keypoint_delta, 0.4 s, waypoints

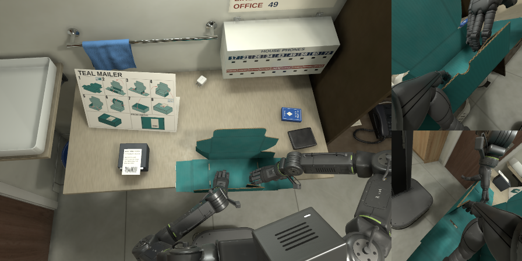R 303 1210 276, 21 98 3, -97 21 -13, 81, tips 13 -32 89, 17 110 90, 3 110 91, -11 111 88, -26 105 70. L 119 1246 246, 11 99 -10, -17 -8 -98, 81, tips 13 31 88, 17 -110 90, 4 -112 89, -11 -111 88, -26 -105 70. Base. Camera 2052, -1 92 39, 100 1 0

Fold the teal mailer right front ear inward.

R517495509500501477498500507t500500500i501501499m500500500r500500500l500501499 L500512502498491483500506481t500500501i500500500m501528510r500500500l500499499
